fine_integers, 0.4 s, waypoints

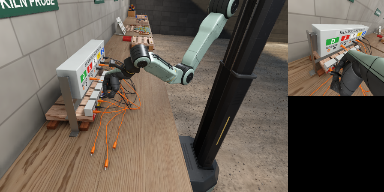R 642 316 219, 29 26 -92, 52 -85 -7, 0, tips 23 41 129, 25 67 131, 8 54 76, -13 52 68. Base. Camera 491 939 622, -3 -85 -53, -100 0 6
64239,31633,21851,-28157,-7722,-5357,32,2252,4145,12853,2466,6732,13056,837,5443,7582,-1343,5204,6757,0,0,0

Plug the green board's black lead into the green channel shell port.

67916,27071,23926,-29538,-3755,-6217,35,2351,4641,12655,2558,6238,12866,839,5452,7584,-1342,5213,6760,-2,0,1
